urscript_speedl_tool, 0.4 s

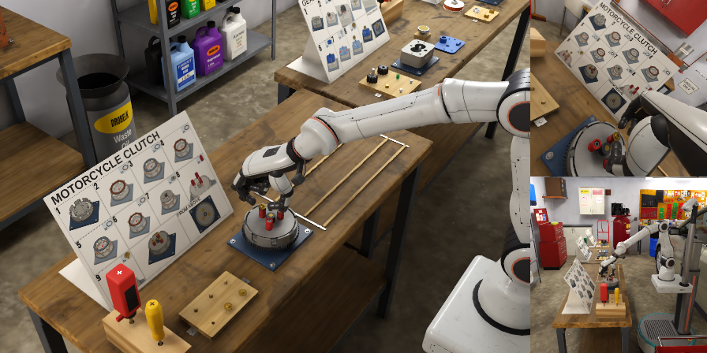R -3 1017 1086, -1 100 1, -92 -2 39, 15, tips 24 40 155, 25 92 157, 9 62 103, -14 60 89, -30 56 82. Base. Camera 1108, 0 65 76, 100 0 0

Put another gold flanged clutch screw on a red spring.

speedl(in_tool([0.000, -0.002, -0.013, 0.00, 0.00, 0.00]), a=5)
rq_move(227)
set_thumb([0.000, 0.000, 0.000])
set_index([0.000, 0.000, 0.000])
set_middle([0.000, 0.002, 0.002])
set_ring([0.000, -0.003, 0.005])
set_little([0.000, 0.000, 0.000])
set_base([0.000, 0.000, 0.000])
